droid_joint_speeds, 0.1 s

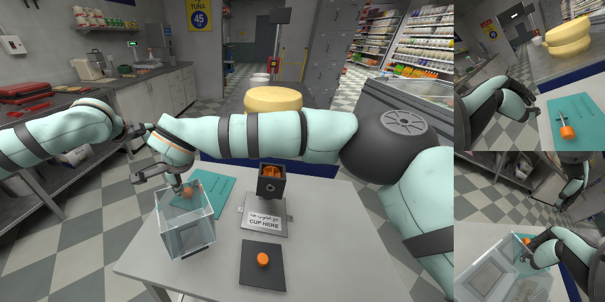R joints 119 20 -84 81 -119 79 -142, 492 151 198, -12 -7 -99, 86 49 -14, 0, tips 14 34 104, 18 43 104, 3 43 104. L joints 82 77 -56 102 90 -63 79, 621 231 245, 16 -37 -91, -99 -8 -14, 13, tips 13 -27 104, 18 -52 105, 3 -52 105. Torso joints 193. Base. Head 3 23. Camera 189 7 531, 83 5 -56, 5 -100 -1

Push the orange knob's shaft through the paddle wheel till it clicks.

[0.15, 0.28, 0.01, 0.21, 0.07, 0.23, 0.16, 1.00, 0.000, 0.000, 0.000, 0.000, 0.000, 0.000, 0.000, 0.000, 0.000, -0.20, 0.04, 0.05, 0.17, -0.27, 0.30, -0.48, 0.54, 0.000, 0.054, -0.004, 0.000, -0.059, 0.000, 0.000, -0.059, 0.000, 0.000, 0.000, 0.000, 0.00, 0.00, 0.00]
